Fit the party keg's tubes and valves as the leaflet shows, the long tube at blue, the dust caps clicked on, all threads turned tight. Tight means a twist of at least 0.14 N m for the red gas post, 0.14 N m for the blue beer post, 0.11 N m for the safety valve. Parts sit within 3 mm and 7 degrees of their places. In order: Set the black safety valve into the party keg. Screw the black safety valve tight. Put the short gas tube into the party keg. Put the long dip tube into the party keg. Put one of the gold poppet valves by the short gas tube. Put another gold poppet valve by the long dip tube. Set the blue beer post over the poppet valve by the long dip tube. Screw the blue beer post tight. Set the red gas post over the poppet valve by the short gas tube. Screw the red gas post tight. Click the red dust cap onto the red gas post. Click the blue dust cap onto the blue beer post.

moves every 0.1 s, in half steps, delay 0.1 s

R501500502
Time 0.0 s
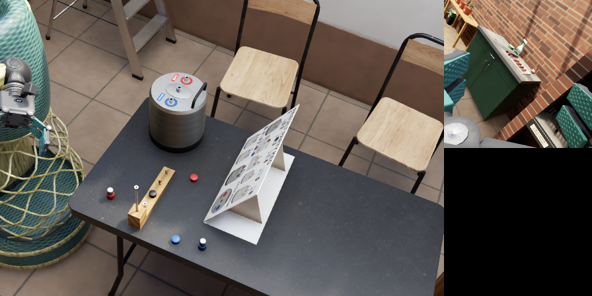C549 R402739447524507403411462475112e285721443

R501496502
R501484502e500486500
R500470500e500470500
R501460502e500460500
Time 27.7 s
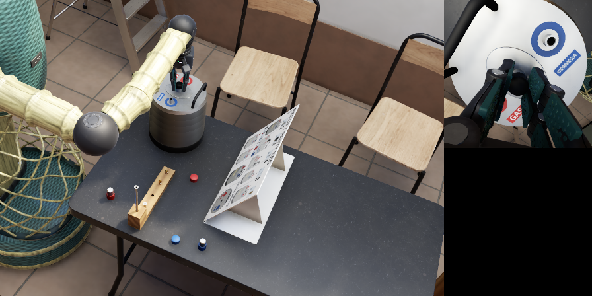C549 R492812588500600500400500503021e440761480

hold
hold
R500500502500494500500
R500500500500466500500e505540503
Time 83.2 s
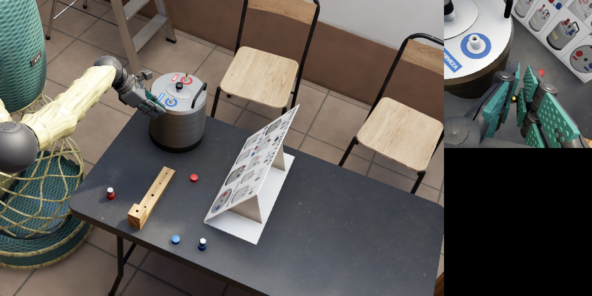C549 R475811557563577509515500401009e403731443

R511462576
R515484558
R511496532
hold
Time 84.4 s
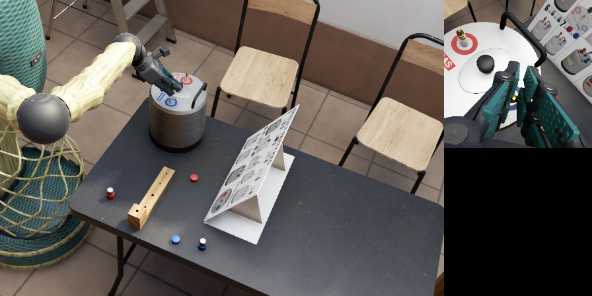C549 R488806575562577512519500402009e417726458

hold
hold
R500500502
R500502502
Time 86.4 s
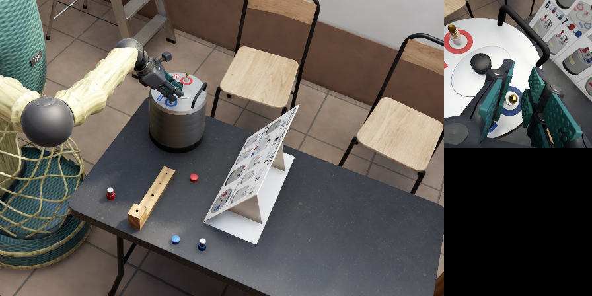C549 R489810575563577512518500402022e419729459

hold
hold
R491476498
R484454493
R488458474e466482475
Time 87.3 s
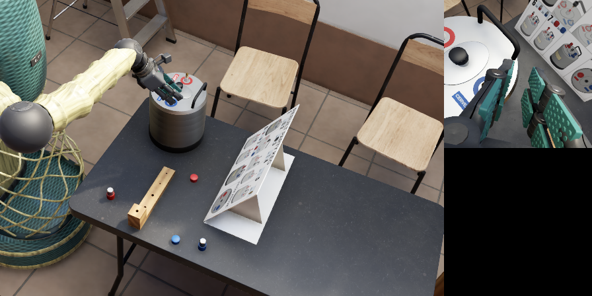C549 R489803561560579511517500402023e409725450

R524528407496508519500
R525532408496508521500
R527534408496508521500e479518478
R527536410498508521500e483524479
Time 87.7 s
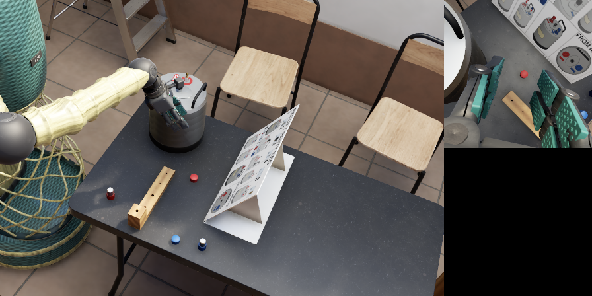C549 R494810540548588506511500401046e401727443

R527538410498508521500e488522484
R527538410496508521500e494520489
R528540412497510521500
R528542412498510521500
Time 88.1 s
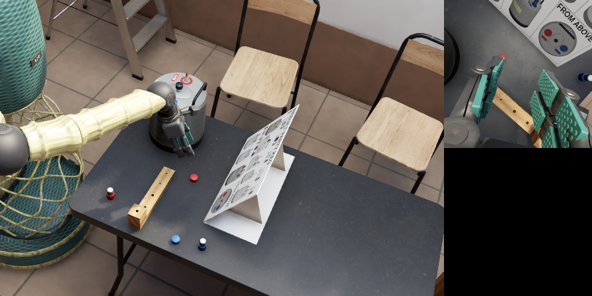C549 R500819520533594502505500400046e398732439

R528542412498508521500
R528544412498508521500
R527544416500508518500
R527546416500508518500
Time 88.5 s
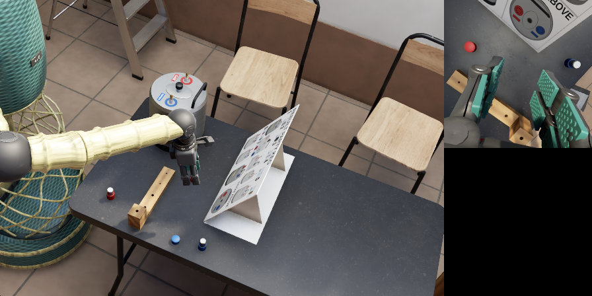C549 R507829500517599500499501400046e399737439

R527548416500508520500
R527550418500508518500
R527552418499506513500
R526556423497504507500e515542505
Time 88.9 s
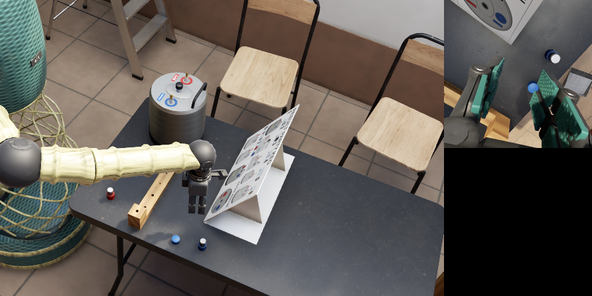C549 R513840481502600501493501400046e404744440

R523560429498502502500e513544503
R519558445e513540503
R513548466e511532504
R505526487498500498500
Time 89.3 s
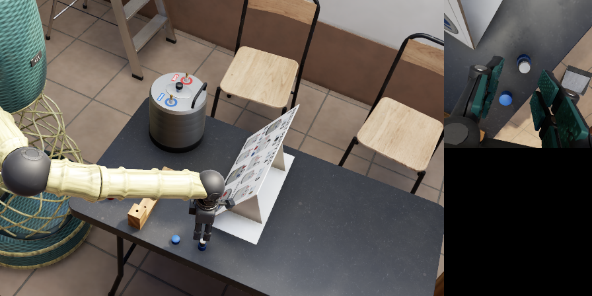C549 R518853467499600501492501400046e407754441

hold
R500496502
hold
R500504502
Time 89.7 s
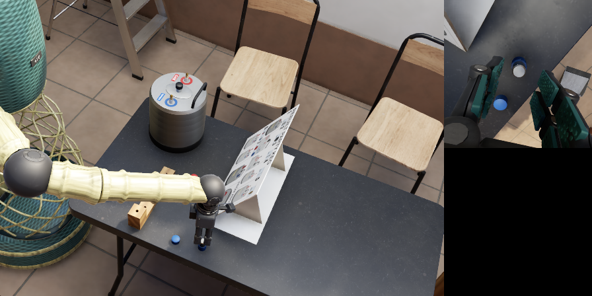C549 R518854466500600500492500400046e408756442

R502520500
R504538499
R502552500
R500556500
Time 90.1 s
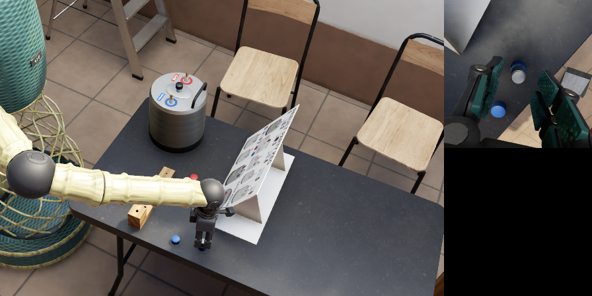C549 R519861465500600500492500400046e409758442

R498552500
R500538500
R500520502
R500504502
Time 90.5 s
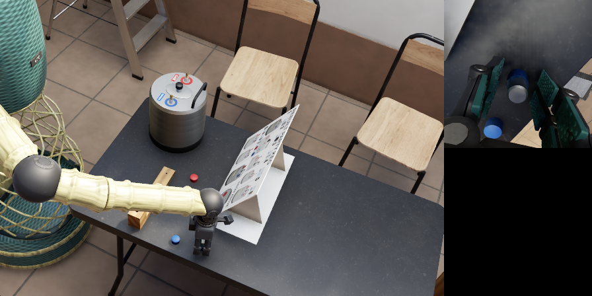C549 R518871465500600500492500400046e411764444

hold
R498498500500500500460
R500500500500500500460
R500500502500500500460
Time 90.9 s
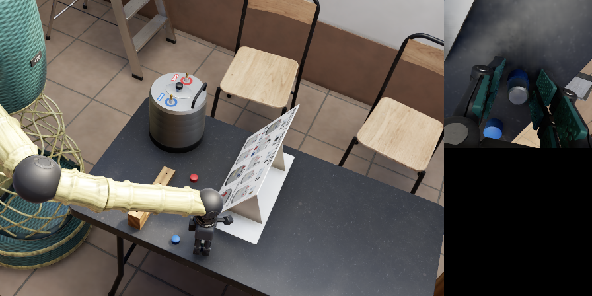C549 R518871465500600500492500400034e411764444

R500498502500500500477
hold
hold
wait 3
R497470507
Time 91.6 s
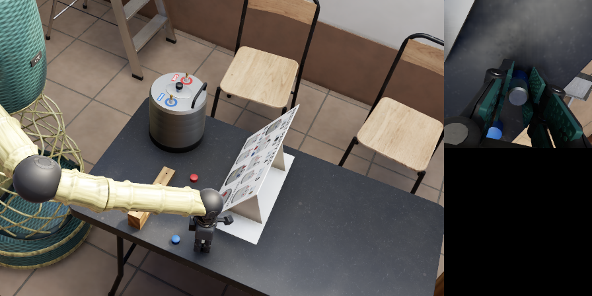C549 R518871465500600500492500400023e411764444

R494442518500498500500
R489424541500492500500
R482422565500484502500
R478424577500474502500
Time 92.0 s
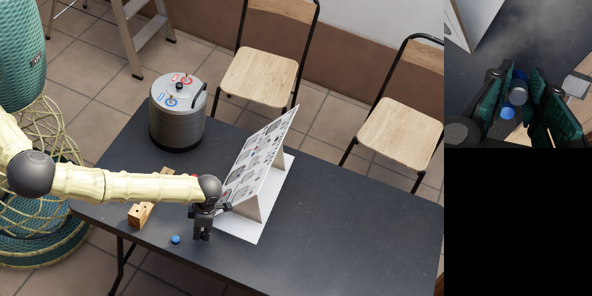C549 R516858472501600500496500400023e409758442

R477430583500468502500
R474434586500464502500
R474436588500464502500
R475436590500464502500e504474507
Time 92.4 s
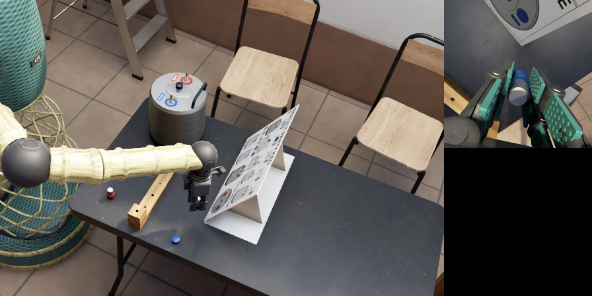C549 R511843490500600500521500402022e408748443

R475440590500462502500e506474511
R473442592502462502500
R473442592502464502500
R476444593500464500500
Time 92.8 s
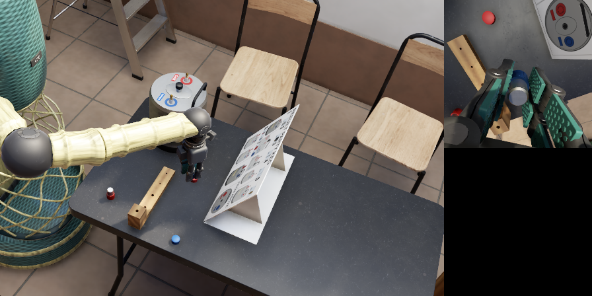C549 R505830510500600500547500412022e409741445

R476446593500464500500
R474446594500462502500
R474448594500462502500
R474450594500464502500
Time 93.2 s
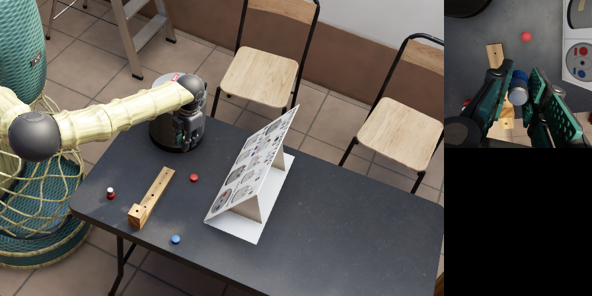C549 R499818530500600499570499429022e413733451

R472452596502464502500e526480533
R472452596502470500500e526480535
R472456596500476500500e527476539
R473460598500482502500
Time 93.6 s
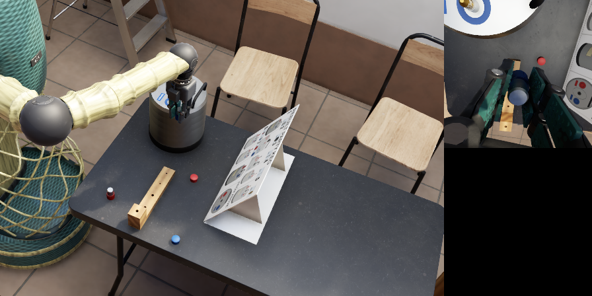C549 R493807551501600500586499448022e418727458

R473468598500490502500
R475480583
R481492564
R489500535
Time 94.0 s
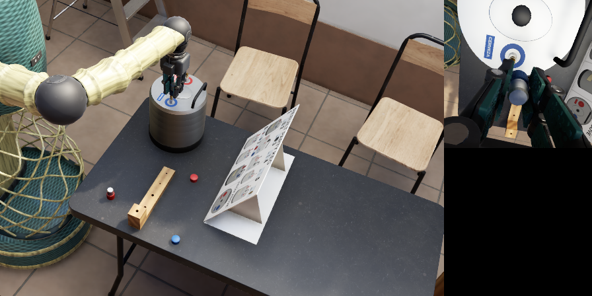C549 R487801571500600499589500454022e425722470

hold
R500500500
hold
R500502500
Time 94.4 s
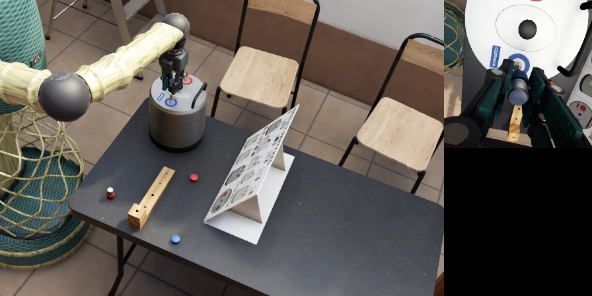C549 R486801574500600500589500454022e427721473

R500518502
R498536500
R498542500
R500536500
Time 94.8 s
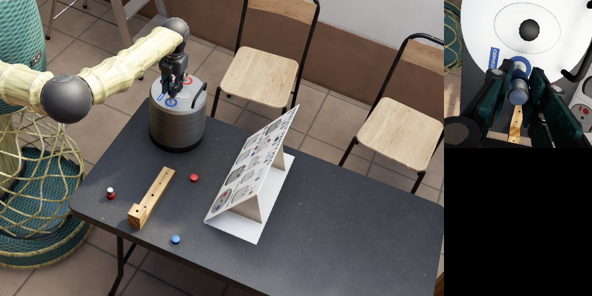C549 R486807574499600500589500454022e428723473

R500520500
hold
R500500500
hold
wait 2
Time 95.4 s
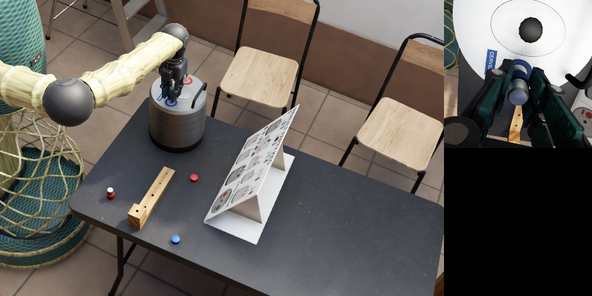C549 R486811574500600500589500454022e429725473

hold
R500502500
R500506500
R498508500
R498506500
R500506502
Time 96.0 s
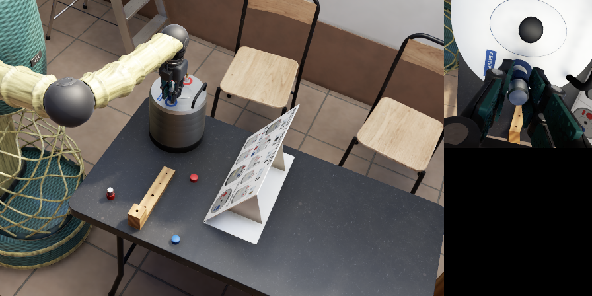C549 R486812574500600500589500454022e429726473

R500508502
R500510500
R500508500
R500504500
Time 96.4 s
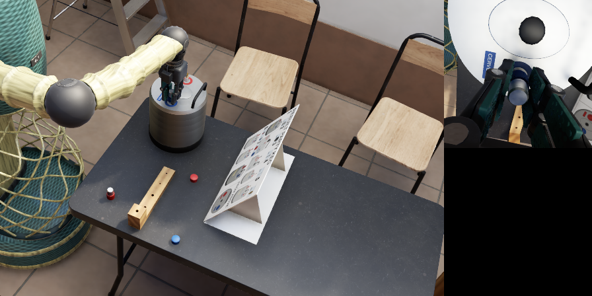C549 R486814574500600500589500454022e429727473

R500504502
R500504502
R500504500
R500500500
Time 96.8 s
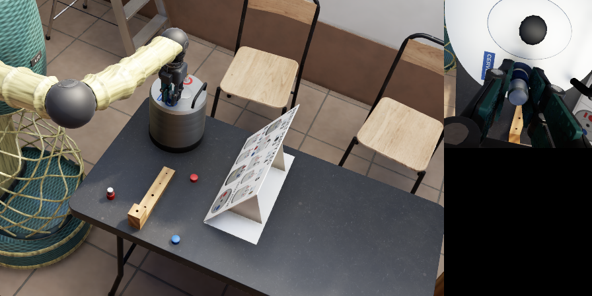C549 R486815574500600500589500454022e429727473

hold
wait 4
R500500502500530500500
R500500502500562500500
R500502500500582500500
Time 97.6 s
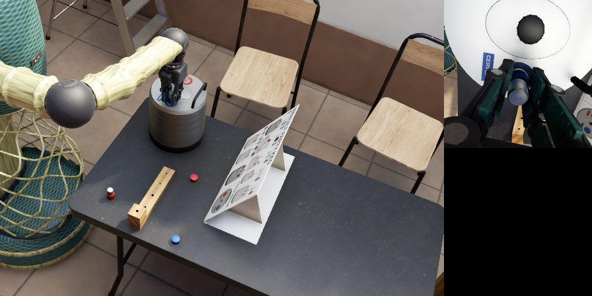C549 R486815574500600500584500446022e429726473

R500502500500594500500
R500502500500598500500e496476511
R500502500498598500500
R500502500498600500500
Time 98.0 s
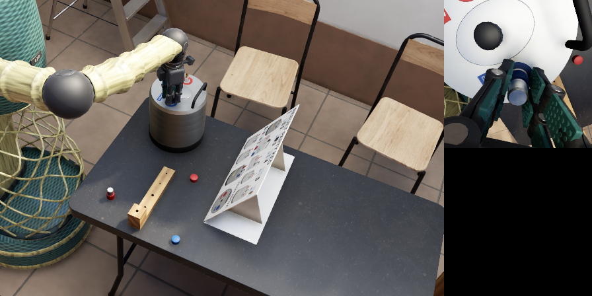C549 R486815574500600500530501405022e428721475

R500502500498600500500
R500502500498600500500e498470517
R500502500498598500500
R500502500498600500500
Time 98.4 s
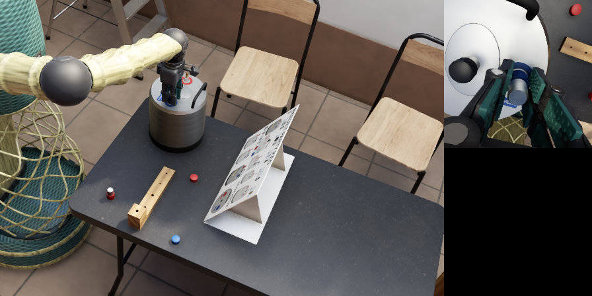C549 R486815574500600501455501411022e427714479

R500502500498600500500
R500502500498600500500
R500502500498598500500
R500502500498586502500e496470528
